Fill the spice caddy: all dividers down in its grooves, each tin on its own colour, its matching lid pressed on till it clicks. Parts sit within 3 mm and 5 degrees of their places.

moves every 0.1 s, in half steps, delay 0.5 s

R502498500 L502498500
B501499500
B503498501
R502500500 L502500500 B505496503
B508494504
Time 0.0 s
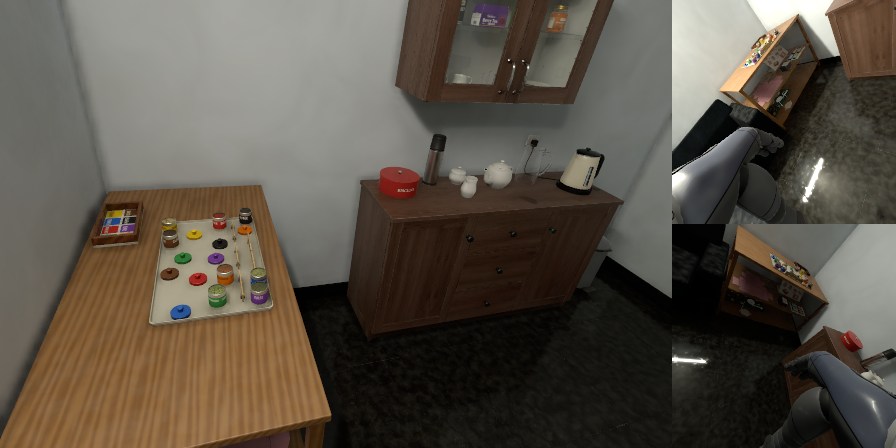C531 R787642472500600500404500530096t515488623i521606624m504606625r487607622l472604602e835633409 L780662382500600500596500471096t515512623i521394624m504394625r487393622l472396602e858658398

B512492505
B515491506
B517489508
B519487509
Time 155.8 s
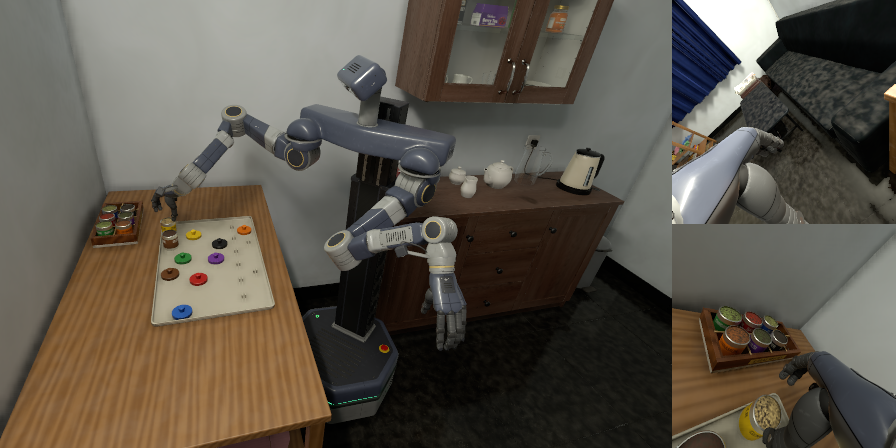C531 R365688555485598508416483552065t515506624i524587626m506587625r490540565l479539560e419613606 L577674420500600500483499599096t515512623i521394624m504394625r487393622l472396602e523663481

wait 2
R501500502
hold
R502498500
hold
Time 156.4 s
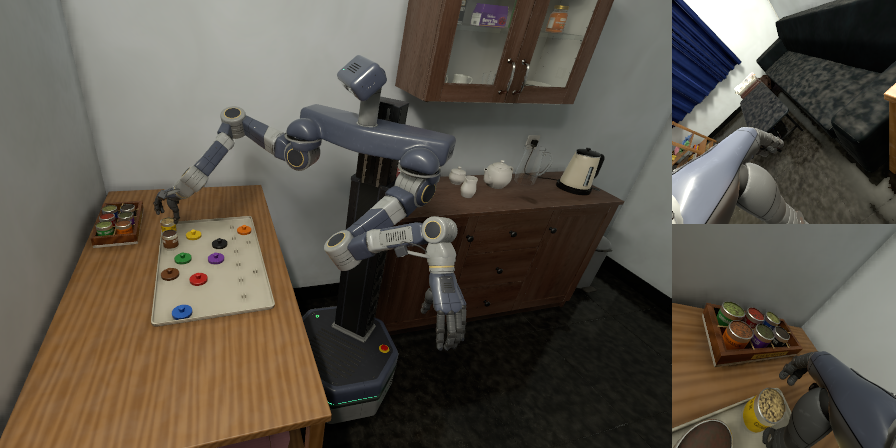C531 R366689555485599508416483552065t515506624i524587626m506587625r490540565l479539560e419614606 L577674420500600500483500599096t515512623i521394624m504394625r487393622l472396602e523663481

hold
R502512499501502502500t500506500i500496500m500495500
R501526494
R501530494i500496500m500495500
R502522499t500505500i500495500m500495500
R504512501t500504500i500495500m500495500
Rt500504500i500495500m500495500
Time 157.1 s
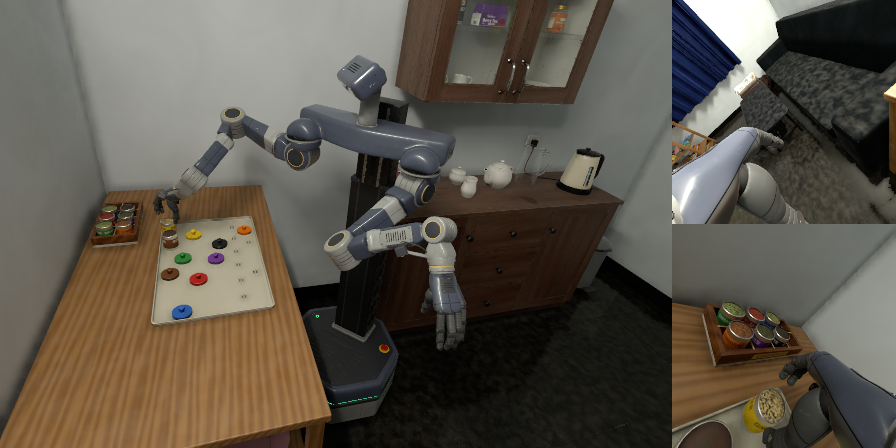C531 R365690555485599509416483552065t515506624i524587626m506586625r490540565l479539560e418615606 L577674420500600500483500599096t515512623i521394624m504394625r487393622l472396602e523663481

R502498500t500504500i500495500m500495500
Rt500504500i500494500m500499500
Rt500499500i500494500
Rt500502500i499498500m500498500
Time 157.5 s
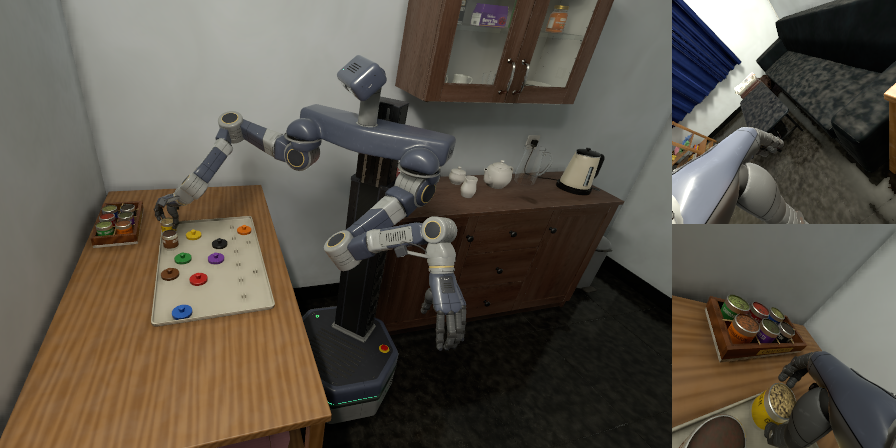C531 R365696554485598509417482552052t515513624i524581626m506580625r490540565l479539560e417618604 L577674420500600500483500599096t515512623i521394624m504394625r487393622l472396602e523663481

Rt501509499i499496499m500494498r500500499l500500498
Rt502518498i499494499m500491498r500500497
Rt502519497i499492499l501500497
R501494502t501519497i499491499m500491498r500500497l501501497
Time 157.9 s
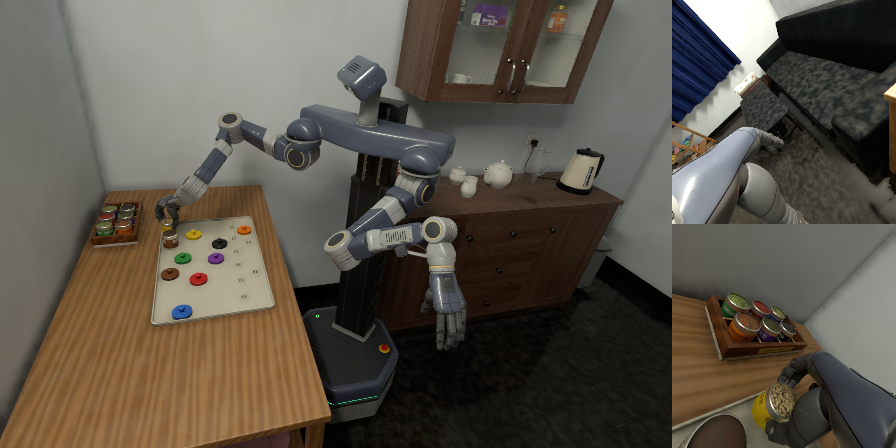C531 R365696554484598509417482552046t515515624i524576626m506577626r490540565l479539560e417618604 L577674420500600500483500599096t515512623i521394624m504394625r487393622l472396602e523663481

R497474503i499491498r500500497e502478499
R488452507500498500500l500500498
R465438518500492500500r499500497l500500498
R439434531500488500500
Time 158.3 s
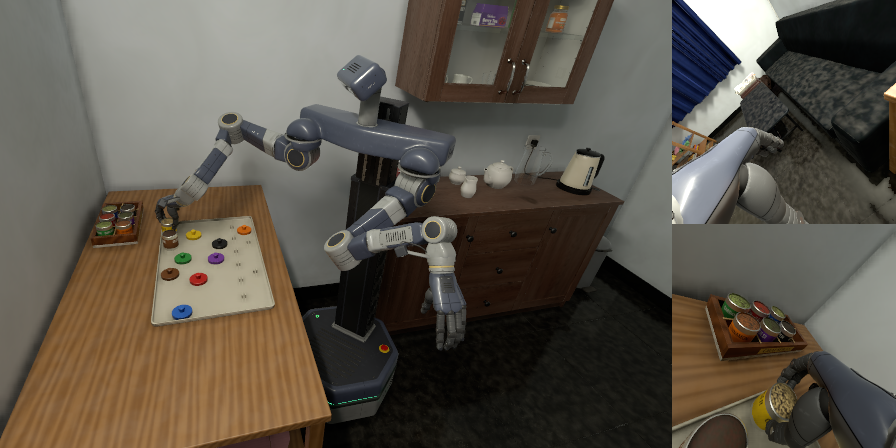C531 R365696554485598509417482552044t515516624i524575626m506576625r490540564l479539558e417618604 L577674420500600500483500599096t515512623i521394624m504394625r487393622l472396602e523663481

R421440537500484500500r500501497l500501498e516474518
R413448539500482502500e512478511
R408456542500482502500r500501498l500501498
R405464543500482502500
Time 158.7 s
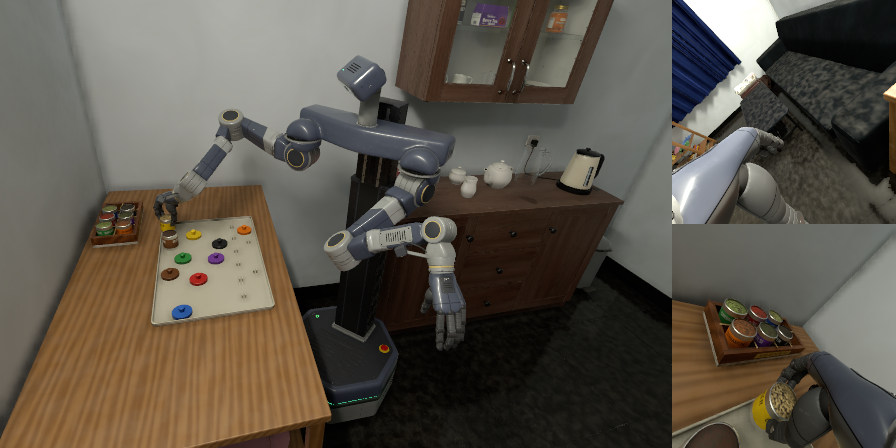C531 R363689555485598509416482551044t515516625i524574625m506575625r491540561l479540555e419613607 L577674420500600500483499599096t515512623i521394624m504394625r487393622l472396602e523663481

R403478545500482502500e493520496
R401488546500482502500r500501499l500501499e483526484
R401496544500482502500e477536474
R402500542500482502500e472548462
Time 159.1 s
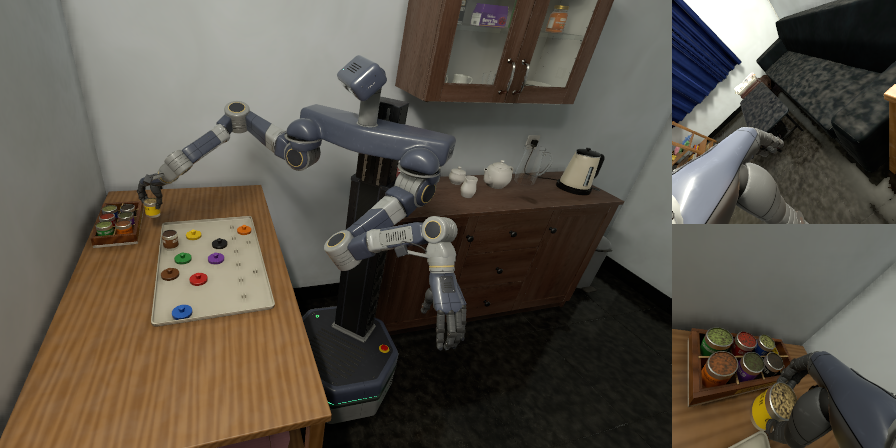C531 R345678563484598507410482541044t515516625i524574625m506575625r490541558l479541553e422609610 L577674420500600500483500599096t515512623i521394624m504394625r487393622l472396602e523663481

R413518539500482502500e470556454
R427536532501486502500
R456546520501492502500
R486546507
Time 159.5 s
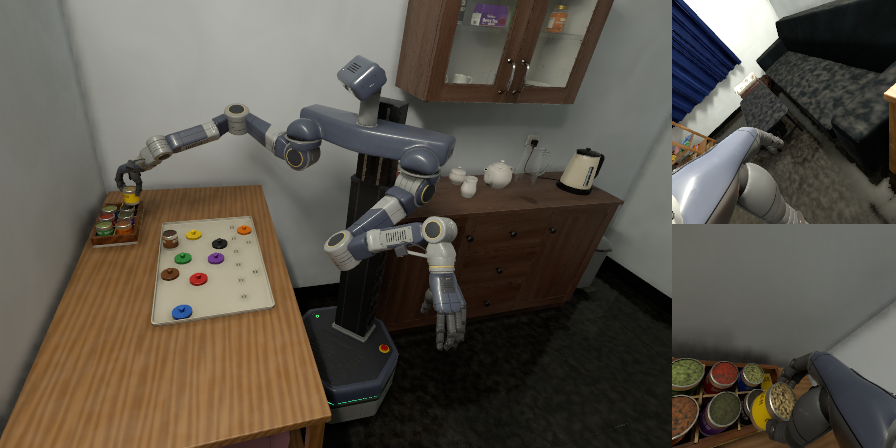C531 R322673572483598505406482528044t515516625i524574625m506575625r490542556l478542551e419614608 L577674420500600500483500599096t515512623i521394624m504394625r487393622l472396602e523663481

R502528500
R504508501
R504500501
hold
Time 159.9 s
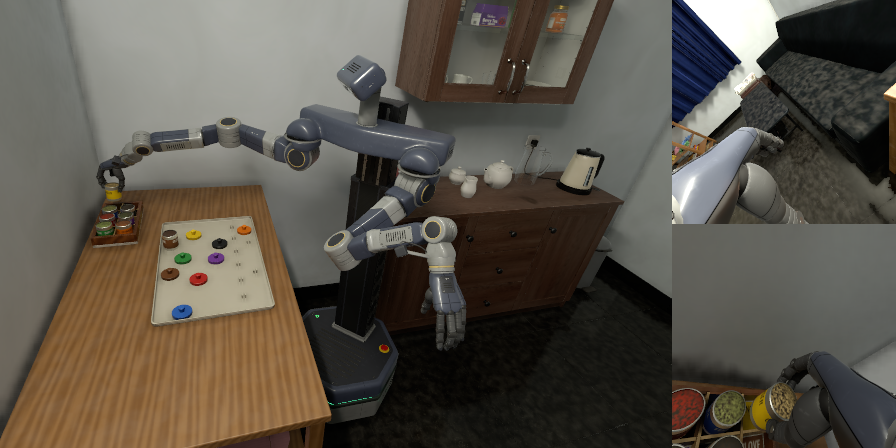C531 R304678580483598503403482517044t515516625i524574625m506575625r490542556l478542551e414626597 L577674420500600500483500599096t515512623i521394624m504394625r487393622l472396602e523663481

hold
hold
R502512499499500496500
R500526498497500493500
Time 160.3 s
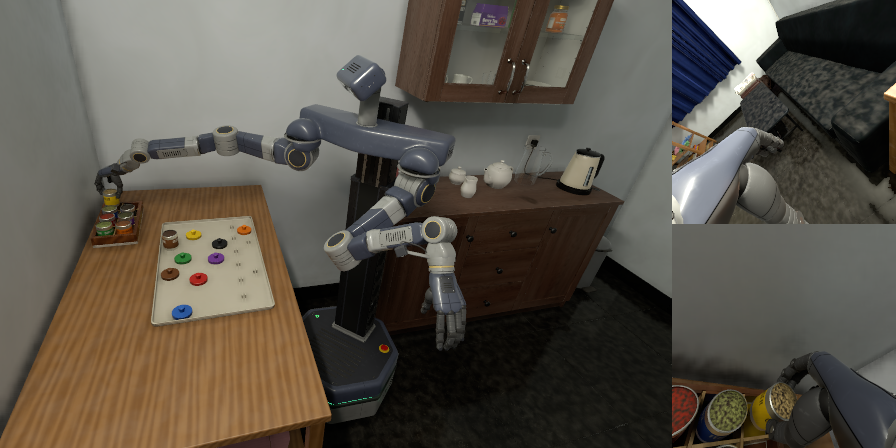C531 R303684581482598503403482517044t515516625i524574625m506575625r490542556l478542551e414628597 L577674420500600500483500599096t515512623i521394624m504394625r487393622l472396602e523663481

R500534498
R502532500
R504524501
R506516501
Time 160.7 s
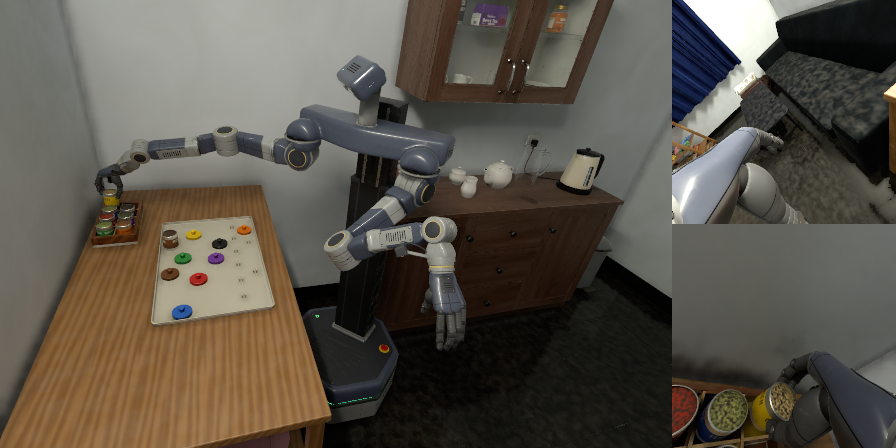C531 R303684580482598503403482517044t515516625i524574625m506575625r490542556l478542551e413629595 L577674420500600500483500599096t515512623i521394624m504394625r487393622l472396602e523663481

hold
R504500501
hold
hold
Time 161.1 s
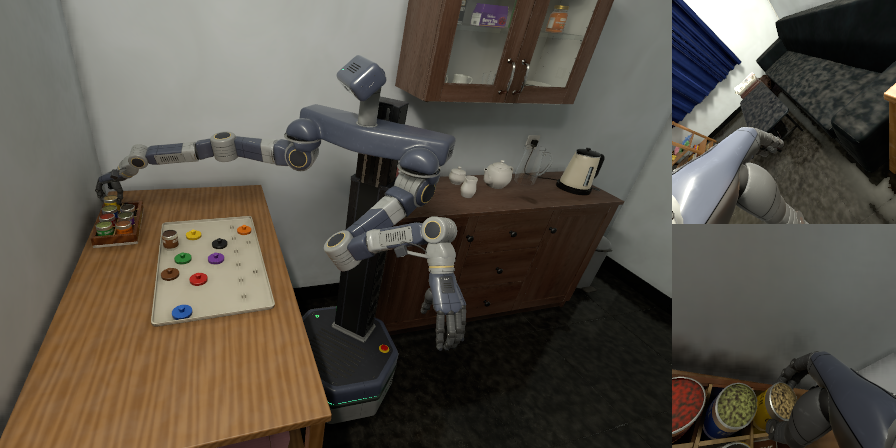C531 R303692580485599502403485517044t515516625i524574625m506575625r490542556l478542551e413634592 L577674420500600500483500599096t515512623i521394624m504394625r487393622l472396602e523663481

hold
hold
R504496501
hold
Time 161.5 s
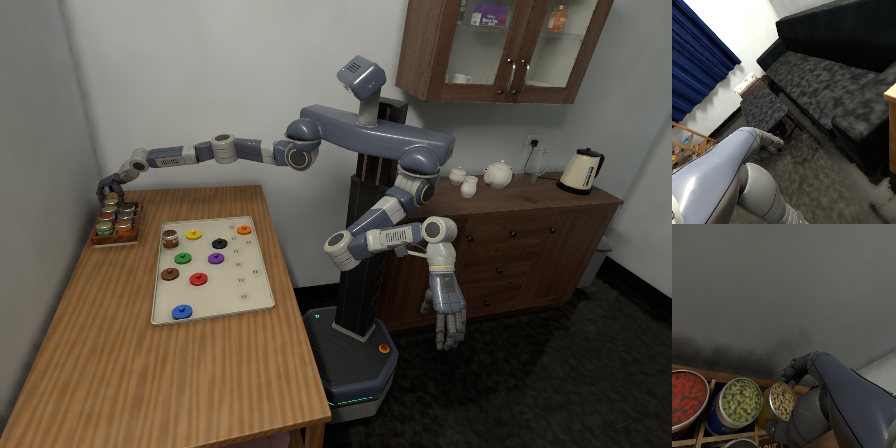C531 R303694580485599502403485517044t515516625i524574625m506575625r490542556l478542551e413634592 L577674420500600500483500599096t515512623i521394624m504394625r487393622l472396602e523663481

R506496501
hold
R504496501
hold
Rt501510499i500496500m500495499
R504498501t499500500i500499500m500499500
Rt500498500i500502500m500502500
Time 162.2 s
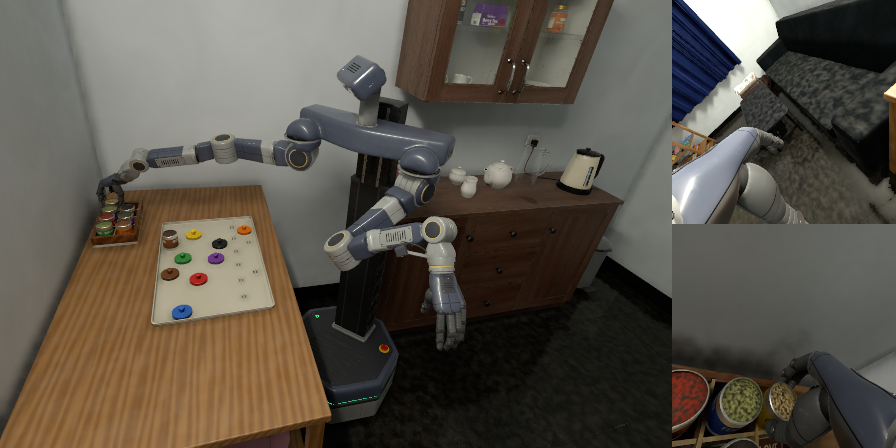C531 R303694580485599502403485517044t515516625i524574625m506575625r490542556l478542551e413634592 L577674420500600500483500599096t515512623i521394624m504394625r487393622l472396602e523663481

Rt500497500i500503500m500503500
R504490501t500497500i500504500m500504500
R504476501t500493500i500508500m500508500r500499502l500499501
R504462499i500509500m500509500r500497503l501498505
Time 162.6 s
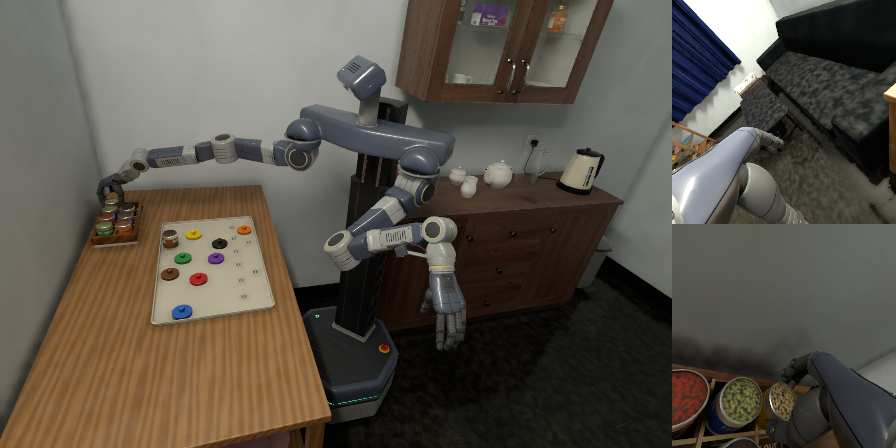C531 R303694580485599502403485517045t515515625i524575626m506576625r490542556l478542551e413634592 L577674420500600500483500599096t515512623i521394624m504394625r487393622l472396602e523663481

R509452496r500499506l500499503
R527452482499500498500m500503500r500499504l501498504e506458528
R555460466499502496500r500500503l501498503
R577474453499504496500r500500502
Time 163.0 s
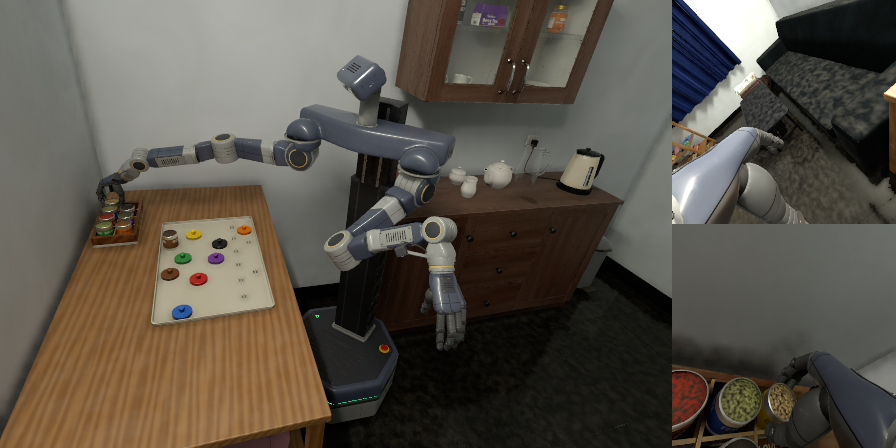C531 R303692580485599502403485517054t515511625i524579626m506580626r490542556l478542551e413633593 L577674420500600500483500599096t515512623i521394624m504394625r487393622l472396602e523663481

R587490447499504496500r500500502l500500502
R592500442499504494500r500500502e518466529
R592504440500504492500r500500502l500500501e514468518
R592502440497504493500r500500502l500500502e508470508
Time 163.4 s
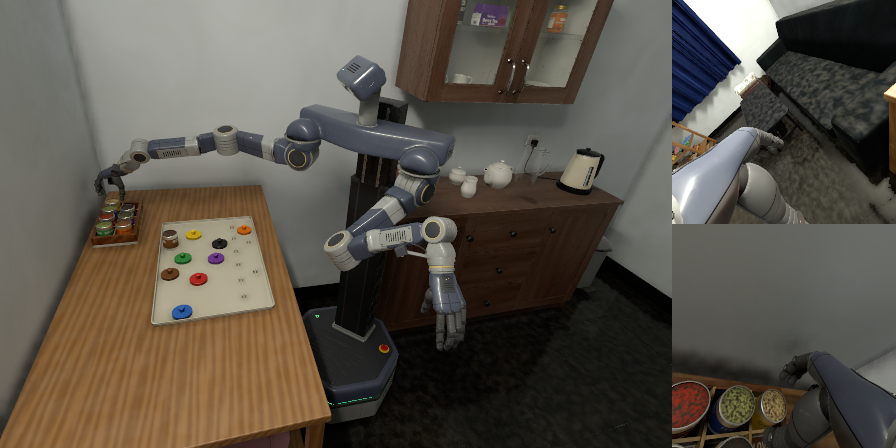C531 R309683576486599502402486517065t515507625i524586626m506587625r490540562l479539556e415624600 L577674420500600500483500599096t515512623i521394624m504394625r487393622l472396602e523663481

R592502440497504493500
R592502440497504493500
R590502439497506493500e496486489
R590502439499504494500e494482482
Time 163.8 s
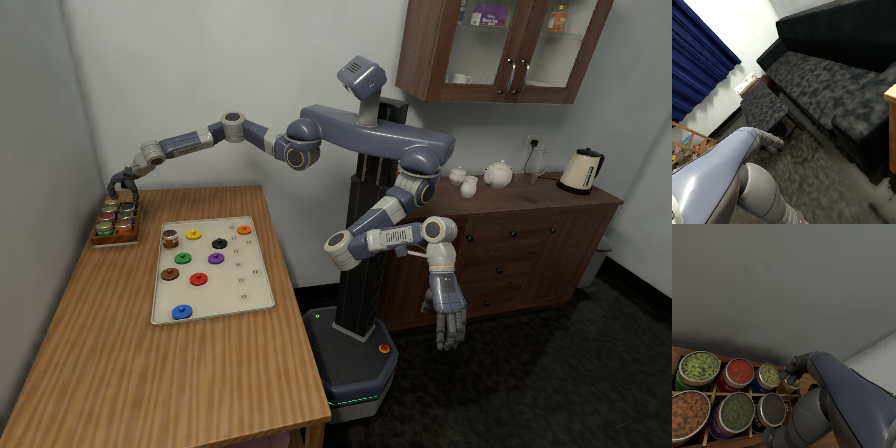C531 R328682564490599502403490520065t515506625i524586625m506587625r490540564l479539558e419616608 L577674420500600500483500599096t515512623i521394624m504394625r487393622l472396602e523663481

R593502438499504494500e491490479
R590504439497504493500e488496474
R585508444497504493500e485498468
R571514453
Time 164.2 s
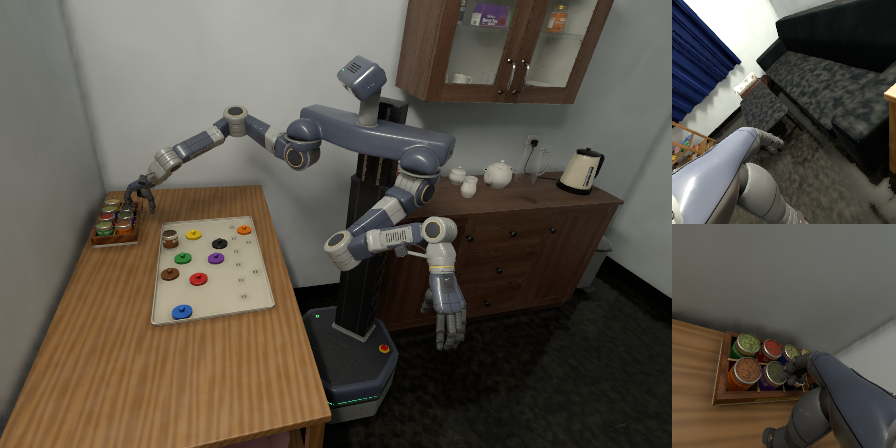C531 R348683552494600501403494524065t515506625i524586625m506587625r490540566l479539560e420612608 L577674420500600500483500599096t515512623i521394624m504394625r487393622l472396602e523663481

R549522468499502496500
R526522484
R512512495
R504502499
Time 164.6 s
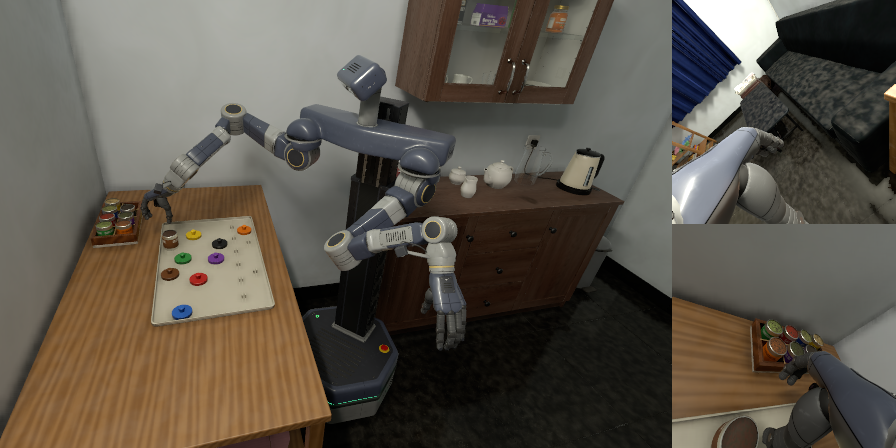C531 R368685539498600500404498527065t515506625i524586625m506587625r490540566l479539560e418610604 L577674420500600500483500599096t515512623i521394624m504394625r487393622l472396602e523663481

hold
hold
hold
hold
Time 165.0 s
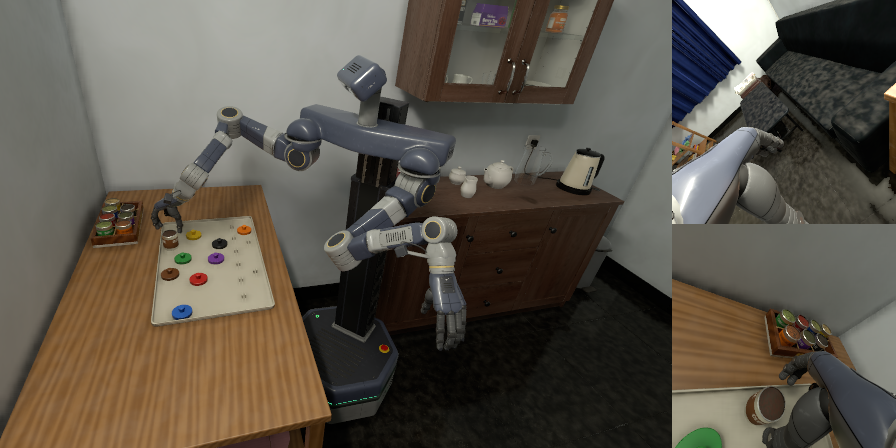C531 R374689534500600500404500528065t515506625i524586625m506587625r490540566l479539560e416612600 L577674420500600500483500599096t515512623i521394624m504394625r487393622l472396602e523663481

R500498502
hold
R502498500
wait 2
R502514499t500502500i500497500m500497500
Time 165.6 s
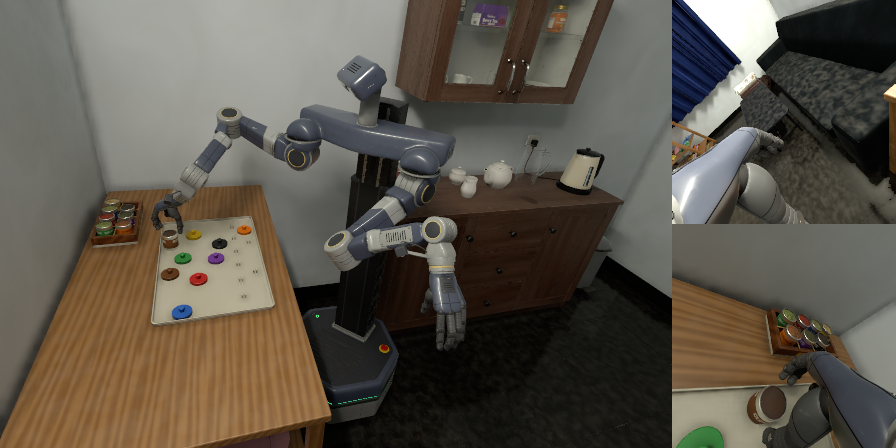C531 R374689534500600500404500528065t515506625i524586625m506587625r490540566l479539560e416612600 L577674420500600500483500599096t515512623i521394624m504394625r487393622l472396602e523663481

R502528499500502502500t500504500i500495500m500495500
R502532499m500495500
R502526500t500504500i500495500m500495500e495510488
R502512500t500504500i500495500m500495500e496504491
Rt500504500i500495500m500495500e499500498
Rt500504500i500495500m500495500
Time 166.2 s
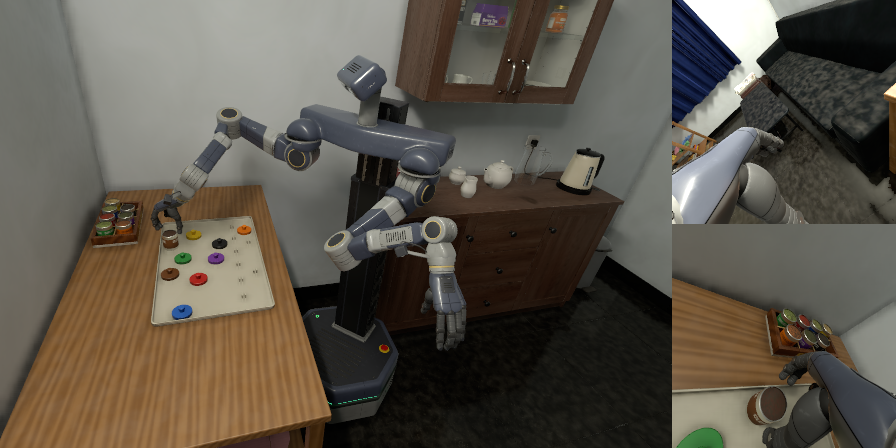C531 R374691534500600500404500529063t515507625i524585626m506585626r490540566l479539560e416615600 L577674420500600500483500599096t515512623i521394624m504394625r487393622l472396602e523663481

Rt500504500i500495500m500494500
Rt500504500i500494500m500494500
Rt500499500i500498500m500499500
Rt501507499i499498499m500497499l500500499
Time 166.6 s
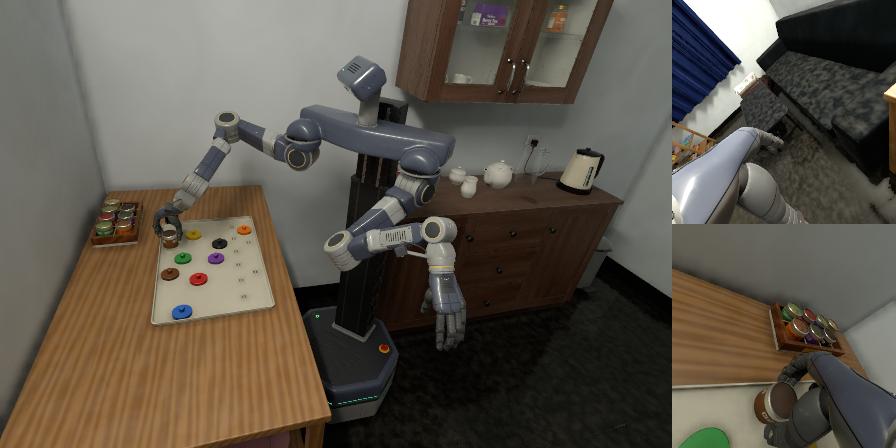C531 R374696534500600500404500529052t515512625i524578626m506579626r490540566l479539560e415616599 L577674420500600500483500599096t515512623i521394624m504394625r487393622l472396602e523663481

Rt501515498i499495499m500495498r500500497l501500497
Rt501520496i499492498m500492497
R502496500t501518497
R502476500t501519497i499490498m500490497r500500497l501501497
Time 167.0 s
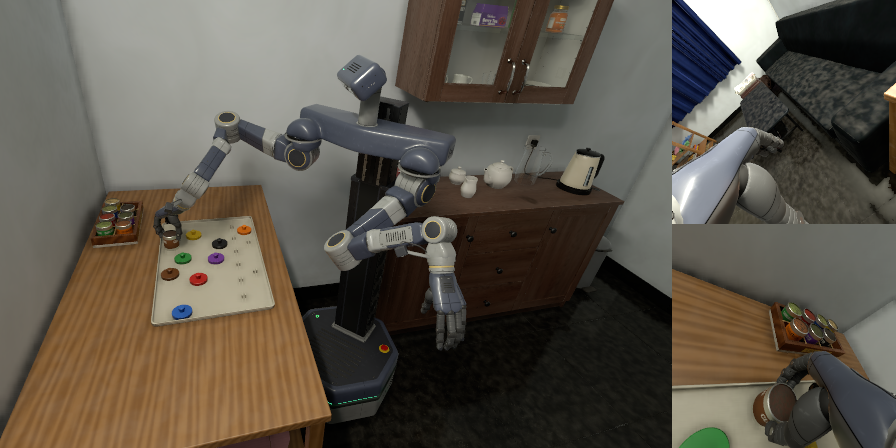C531 R374696534500600500404500529046t515513625i524573626m506574626r490540566l479539560e415616599 L577674420500600500483500599096t515512623i521394624m504394625r487393622l472396602e523663481

R499454504t501518497
R485440519502502500500r500500497
R467434535500506500500r500500497l500500498e516464518
R447442551500508500500e519470525
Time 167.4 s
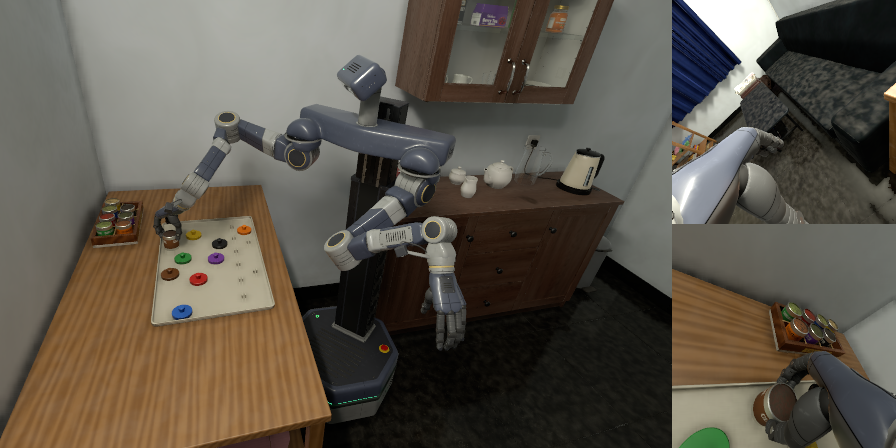C531 R374696534500600500404500529043t515516624i524574625m507575625r491540563l479539557e415616599 L577674420500600500483500599096t515512623i521394624m504394625r487393622l472396602e523663481

R436458563500508500500r499501497l500500498e517482525
R430466568500510500500
R430470568500510500500
R431470566500510502500r500501499l500501499e506498510
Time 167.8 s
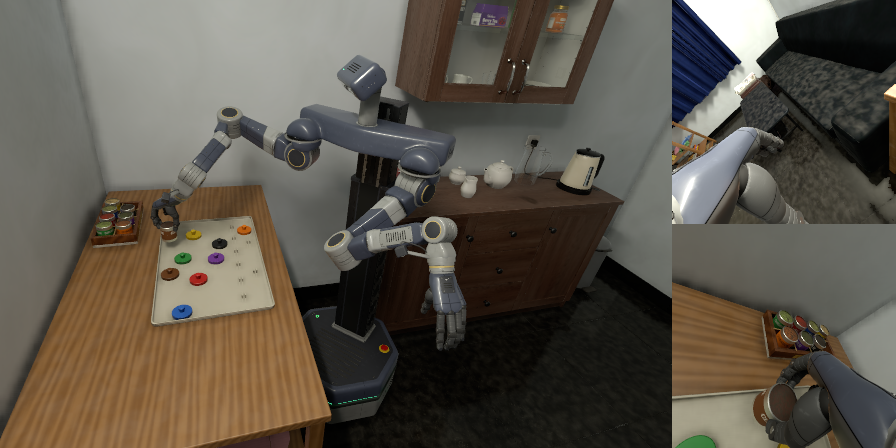C531 R371686536500600500405499530043t515516624i524573625m507574625r491540560l480540555e416612601 L577674420500600500483500599096t515512623i521394624m504394625r487393622l472396602e523663481

R430470568500510502500
R430472568500510502500
R430476568500510500500r500502499l500501499
R430484570500510500500e487512485
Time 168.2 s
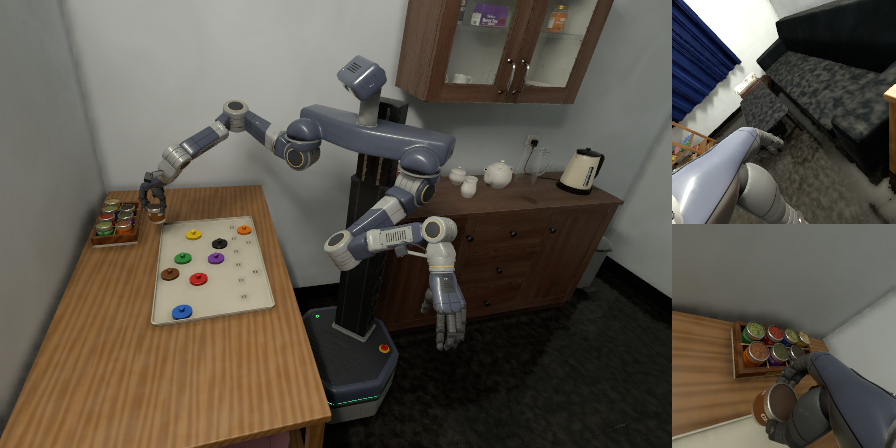C531 R355677552500600500407500538043t515516624i524573625m507574625r490540557l479540552e421608608 L577674420500600500483500599096t515512623i521394624m504394625r487393622l472396602e523663481

R428492569500510502500e485512478
R428500569501510502500
R433510566501508502500
R449534550500506502500
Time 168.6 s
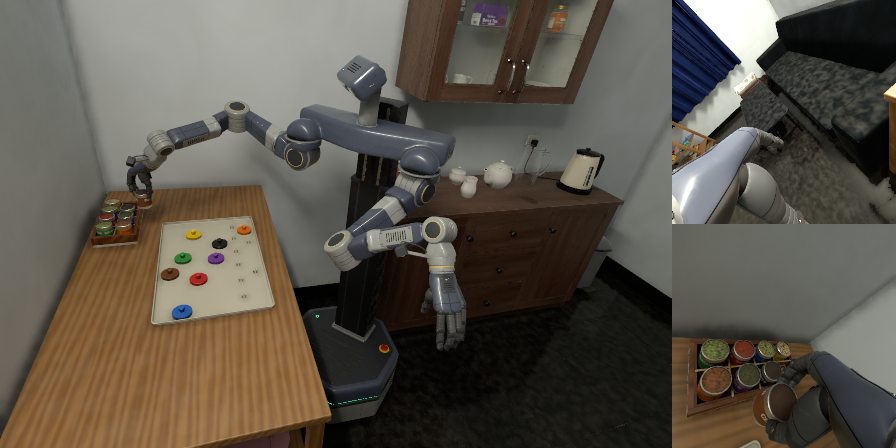C531 R340672564500600500410500544043t515516624i524573625m507574625r490541557l479541552e421608609 L577674420500600500483500599096t515512623i521394624m504394625r487393622l472396602e523663481

R467558533500506502500
R486558515
R499542504
R504520501
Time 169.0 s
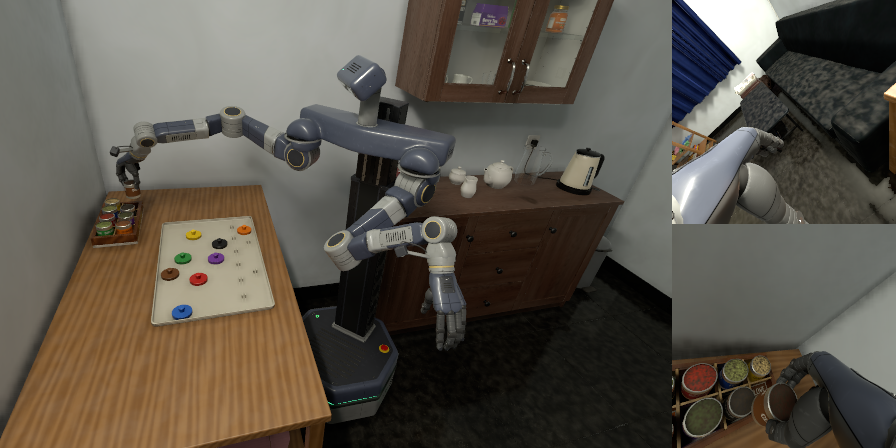C531 R324671579500600500414500550043t515516624i524573625m507574625r490543556l478542551e418612604 L577674420500600500483500599096t515512623i521394624m504394625r487393622l472396602e523663481

R504504501
hold
hold
hold
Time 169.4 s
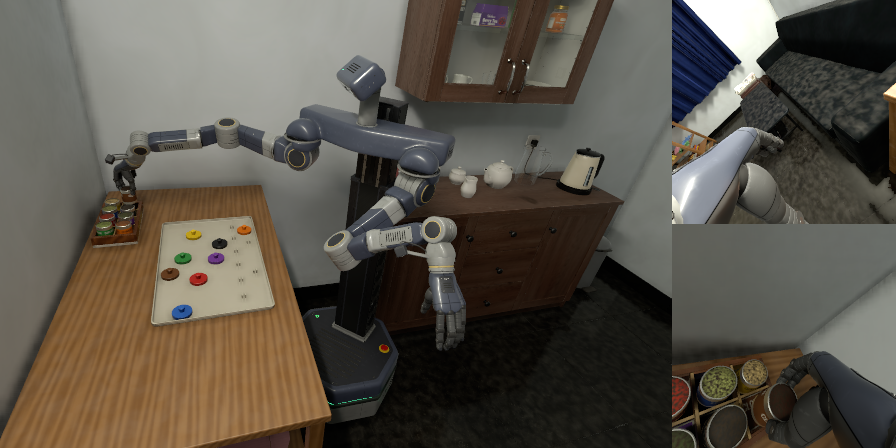C531 R317683585500600500415500553043t515516624i524573625m507574625r490543556l478542551e415623599 L577674420500600500483500599096t515512623i521394624m504394625r487393622l472396602e523663481

R500498500
R498502501498500501500
R500512500
R502522500e499508494
R502528500
R504530501
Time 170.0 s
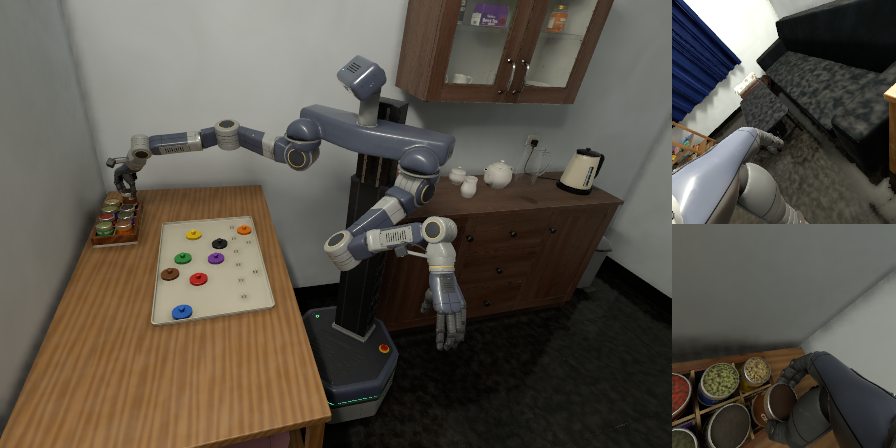C531 R317684585500600500415500553043t515516624i524573625m507574625r490543556l478542551e414623599 L577674420500600500483500599096t515512623i521394624m504394625r487393622l472396602e523663481

R504526501
R504516501
R502506500
hold
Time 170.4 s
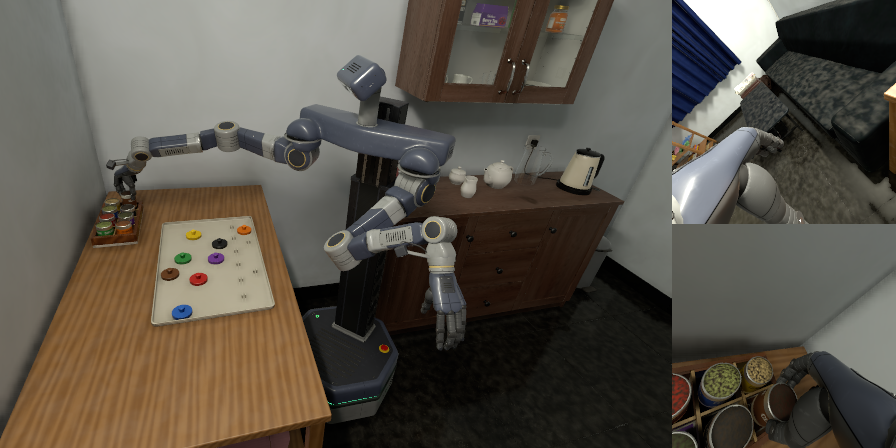C531 R316688585499600499415500553043t515516624i524573625m507574625r490543556l478542551e414625598 L577674420500600500483500599096t515512623i521394624m504394625r487393622l472396602e523663481

hold
hold
hold
hold
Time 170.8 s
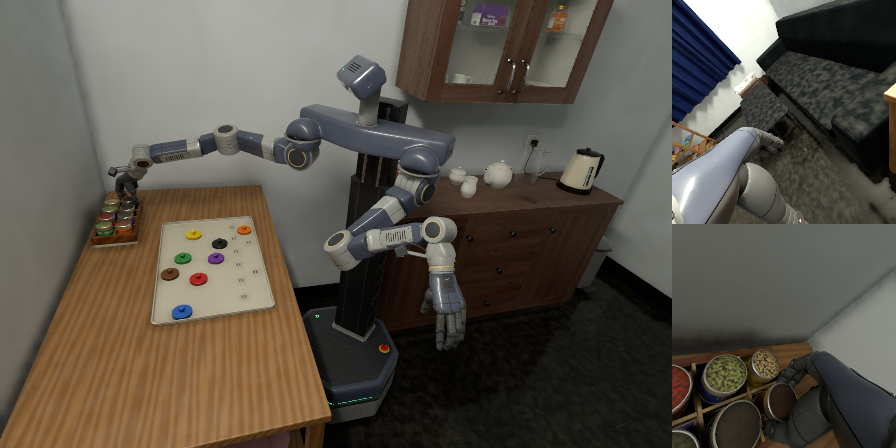C531 R317694585499600499415500553043t515516624i524573625m507574625r490543556l478542551e414628598 L577674420500600500483500599096t515512623i521394624m504394625r487393622l472396602e523663481

R504496501
hold
R504496501
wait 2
R504498501t501509499i499495499m500495499
Rt500499500i500499500m500499500
Rt500498500i500502500m500502500
R504494501t500498500i500503500m500503500
R504482499t500498500i500504500m500504500
R504470499t500493500i500509500m500508500r500499502l500499501
R517462498500502500500t500496500r500497503l501497503
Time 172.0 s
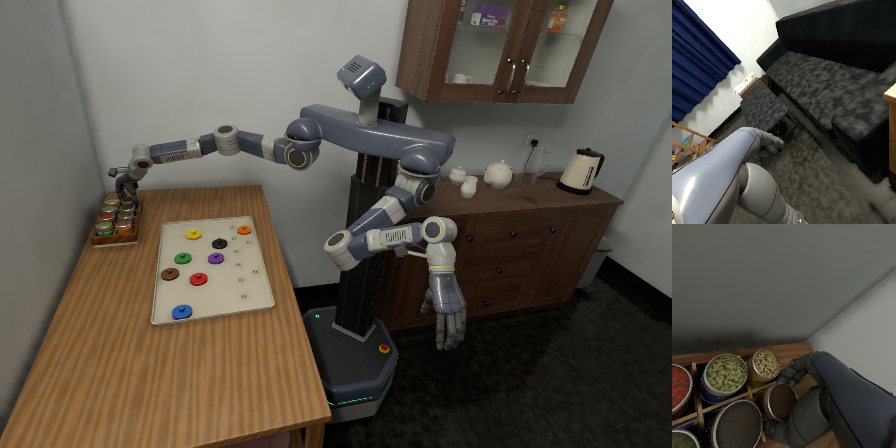C531 R317694585499600499415500553044t515515624i524573625m507574625r490543556l478542551e414628598 L577674420500600500483500599096t515512623i521394624m504394625r487393622l472396602e523663481

R536462496500504500500r500498506l501498505
R566472491500506500500r500499504e525456549
R595488488500508500500r500500503l500500503
R610498485500510498500r500500502l500501503
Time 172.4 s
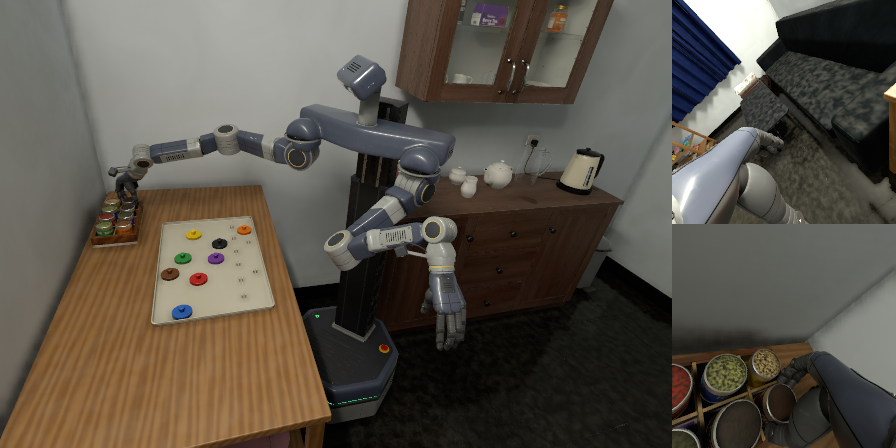C531 R317691585499600499415500553050t515512624i524577625m507578625r490543556l478542551e414626599 L577674420500600500483500599096t515512623i521394624m504394625r487393622l472396602e523663481

R613502484500512498500r500500502l500500504e534468545
R613508482500512498500r500500502l500500502e532476538
R613510482500510498500r500500502l500500501e529478532
R613508482500510498500r500500502l500500501e527482527
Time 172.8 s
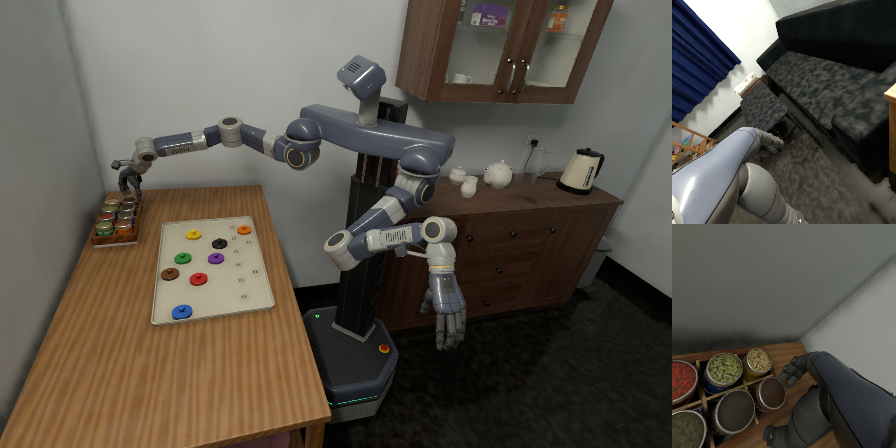C531 R327685584499600499417499556060t515509624i524584625m507584625r490540561l479539556e420618609 L577674420500600500483500599096t515512623i521394624m504394625r487393622l472396602e523663481

R613508484500512498500r500500502e522486522
R611508483500512498500e517490516
R611510481499510498500e514494511
R611510481499510498500e510498509
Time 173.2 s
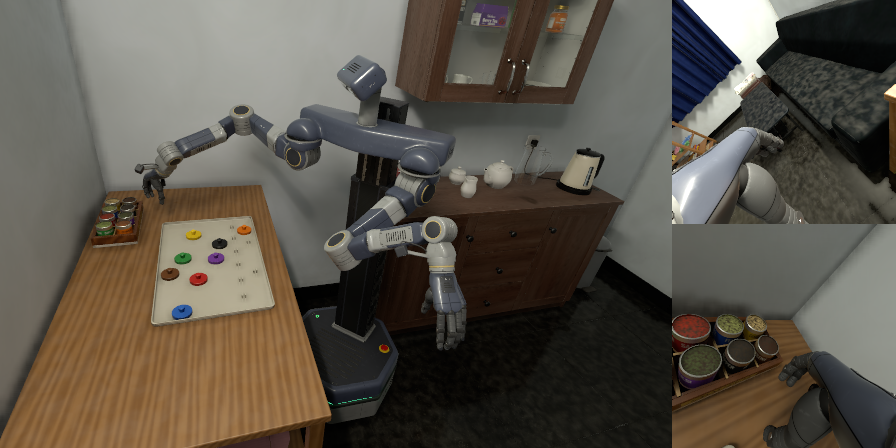C531 R351687580498600500422499563060t515509624i524584625m507584625r490540564l478539559e427612619 L577674420500600500483500599096t515512623i521394624m504394625r487393622l472396602e523663481

R613508482500510498500e502502500
R613508482500512498500e495506497
R611510481500512498500e486506489
R611510481500510498500e478490472
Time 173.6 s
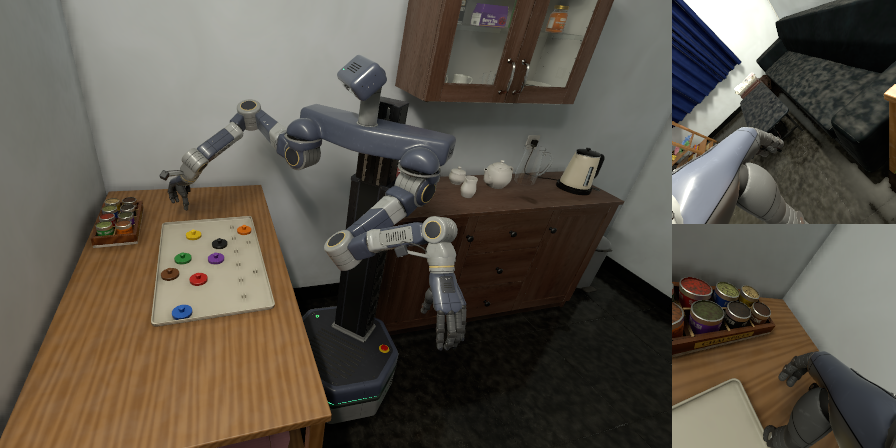C531 R375689577499600500427499569060t515509624i524584625m507584625r490540566l478539560e432609623 L577674420500600500483500599096t515512623i521394624m504394625r487393622l472396602e523663481

R611510483500510498500e469496464
R609510483500510498500e462520462
R601514483500510498500i499500500e455542454
R577518487500508498500
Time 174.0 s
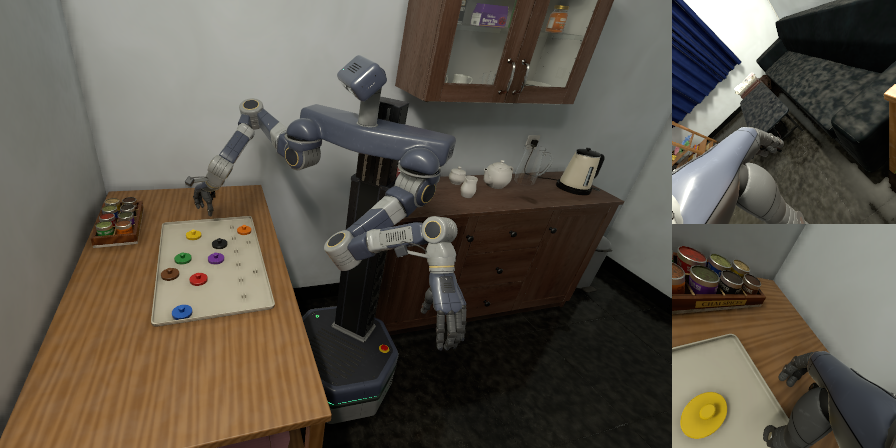C531 R400691573499600500433499575060t515509624i524584625m507584625r490540566l478539560e431610623 L577674420500600500483500599096t515512623i521394624m504394625r487393622l472396602e523663481

R549518493500506498500
R526512496
hold
hold
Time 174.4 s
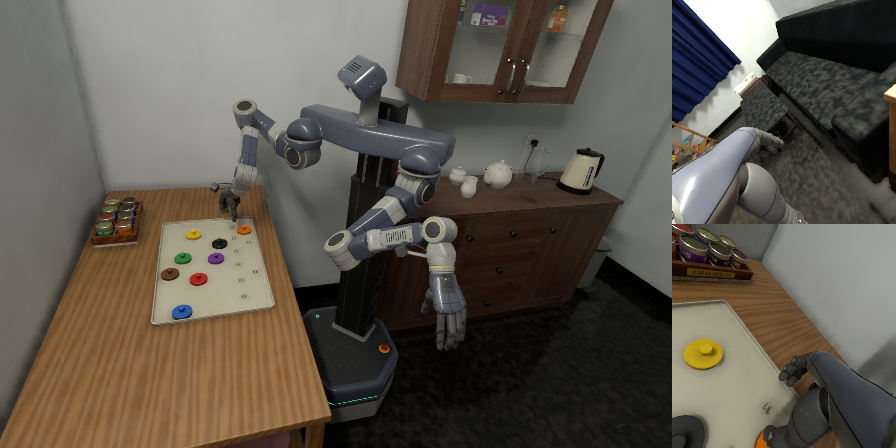C531 R423693570499600500439499579060t515509624i524584625m507584625r490540566l478539560e424613615 L577674420500600500483500599096t515512623i521394624m504394625r487393622l472396602e523663481

hold
hold
hold
R500502500
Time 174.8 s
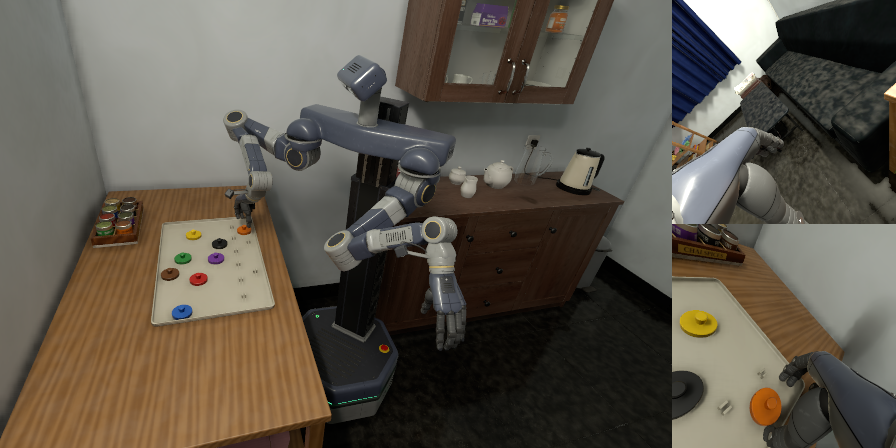C531 R432696568500600500442500581060t515509624i523584625m507584625r490540566l478539560e420618611 L577674420500600500483500599096t515512623i521394624m504394625r487393622l472396602e523663481

hold
hold
R502500500
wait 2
R502512500t500509500i500491500m500491500
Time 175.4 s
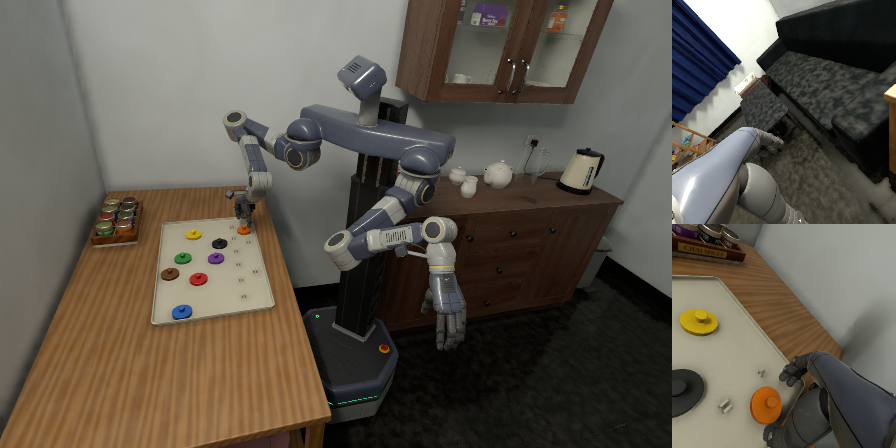C531 R432696568500600500442500581060t515509624i523584625m507584625r490540566l478539560e420618611 L577674420500600500483500599096t515512623i521394624m504394625r487393622l472396602e523663481

R501524502t500512500i500488500m500488500
R500526502t500512500i500488500m500488500
R500522502500500502500t500509500i500495500m500495500
R502512500t500503500i500497500m500497500
Rt500503500
Rt500502499i500497499m499497499l501500499
